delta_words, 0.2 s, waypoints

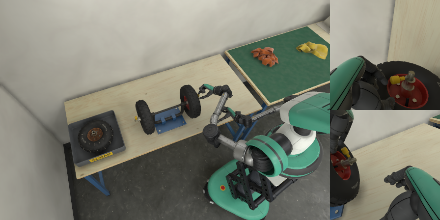R 360 1324 816, -82 57 7, 10 2 100, 94, tips 15 -9 124, 21 99 126, 4 102 125, -13 103 122, -27 99 105. L 227 1231 925, -69 71 -14, 20 0 -98, 15, tips 14 -26 124, 15 -68 125, 7 -43 74, -10 -40 66, -21 -39 60. Base. Camera 1462, -2 84 55, 100 2 0

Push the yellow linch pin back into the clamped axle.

R right 0 close 1t500500501i500503499m500501499r500500500l499503498 L down 1 tipaway 0 close 1t500500500i500500500m500500499r500500500l500500500 B500500500
